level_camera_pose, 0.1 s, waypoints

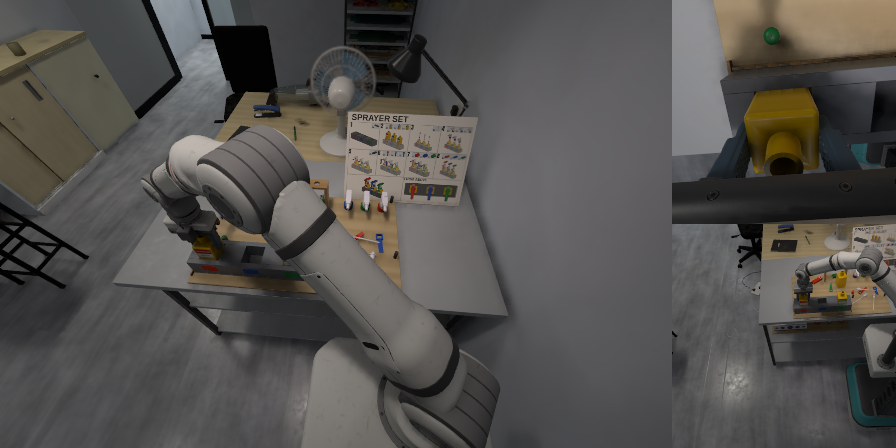R -357 601 410, 0 100 0, 100 0 -8, 54. Base. Camera 1489, 0 78 63, 100 0 0
R411650353500600500600500492054 B500500500

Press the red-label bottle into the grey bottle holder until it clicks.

R411651352500600501600500490041
